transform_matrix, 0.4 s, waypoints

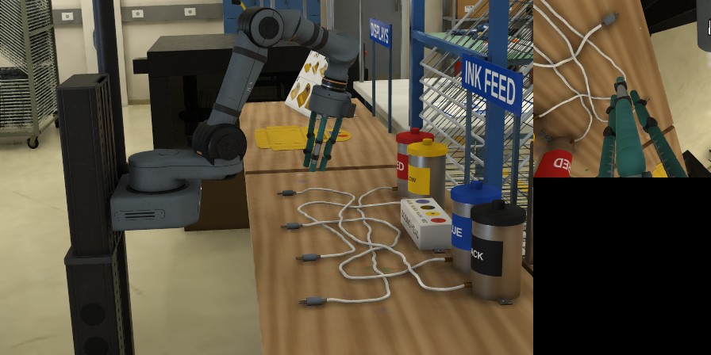R 452 109 127, -25 0 -97, -93 -29 24, 33. Base. Camera 250 -1930 636, 4 97 -25, 100 -5 -3
matrix: 0.278 -0.927 -0.251 0.452 -0.958 -0.286 -0.003 0.109 -0.069 0.242 -0.968 0.127; gripper: 0.033
base: 0.000 0.000 0.000

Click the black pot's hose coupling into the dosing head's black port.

matrix: 0.576 -0.699 -0.424 0.452 -0.775 -0.632 -0.011 0.218 -0.260 0.335 -0.906 0.099
